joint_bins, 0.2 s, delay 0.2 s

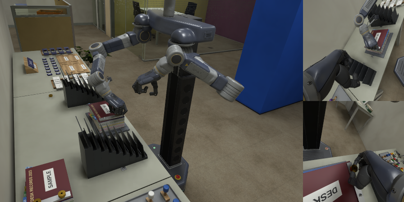R joints 7 69 -95 71 108 -68 -79, 366 88 100, 0 0 -100, -70 71 0, 10, tips 17 29 107, 19 63 108, 6 46 62, -10 43 56, -22 42 51. L joints 105 75 -65 128 103 -83 -13, 313 293 317, 0 -1 -100, -81 59 0, 23, tips 17 -20 106, 17 -73 108, 6 -43 74, -10 -40 66, -21 -39 60. Torso joints 626. Base. Camera 745 1070 795, -45 -74 -49, -87 48 6

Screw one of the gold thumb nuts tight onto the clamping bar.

128 128 128 128 128 128 128 0 128 128 128 128 128 128 128 128 128 128 128 128 128 128 128 128 128 128 128 128 128 128 61 128 128 128 128 128 128 128 128 128 128 128 128 128 128 128 128 128 128 128
